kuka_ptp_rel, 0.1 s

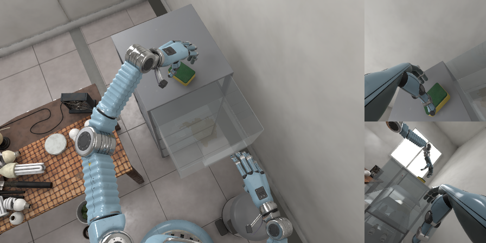R joints -3 21 4 126 68 -47 -42, 470 -112 794, 36 32 -88, 66 58 48, 108, tips 16 23 126, 25 155 127, 6 154 128, -11 156 122, -28 156 103. L joints 77 54 -32 63 76 -70 -12, 738 222 975, -6 5 -100, -86 50 7, 84, tips 16 -39 127, 25 -139 127, 6 -139 127, -11 -140 122, -27 -143 106. Torso joints 287. Camera 229 40 1899, 31 11 -94, 32 -95 0

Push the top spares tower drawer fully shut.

R: PTP_REL {A1 2.86, A2 -1.71, A3 -1.72, A4 -1.83, A5 -3.33, A6 -0.13, A7 1.48}
L: PTP_REL {A1 -4.05, A2 3.55, A3 1.80, A4 7.14, A5 0.11, A6 3.48, A7 3.53}
L: GRIP(84.0)
